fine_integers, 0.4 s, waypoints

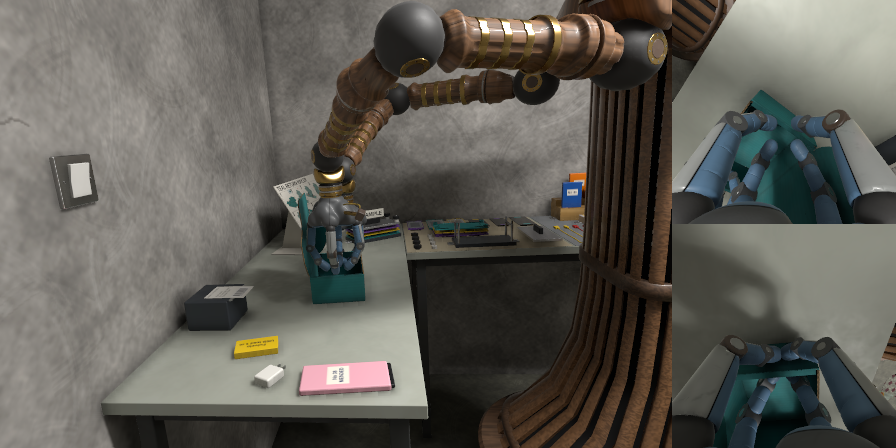R 674 -109 848, 1 -1 -100, -70 71 -1, 8, tips 0 -18 172, 13 -7 173, -2 10 171, -13 2 172. L 679 104 904, 0 -1 -100, 0 100 -1, 35, tips 0 28 179, 27 0 179, 0 -27 179, -28 0 179. Base. Camera 531 1136 1236, 13 -97 -21, -99 -12 -8
67438,-10881,84762,-11929,29027,-223,823,0,-1763,17214,1325,-706,17258,-219,1020,17104,-1308,164,17219,67922,10358,90445,-46,-31380,135,3534,0,2769,17871,2714,9,17866,7,-2726,17865,-2754,5,17866,0,0,0

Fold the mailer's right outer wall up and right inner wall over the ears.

67401,-10838,84564,-10732,29637,-163,0,0,-769,16679,-525,-162,16045,-39,-686,16069,438,-19,16080,68085,10347,90384,-48,-31368,135,3517,0,2770,17930,2752,9,17883,-5,-2740,17863,-2794,12,17883,-8,23,1
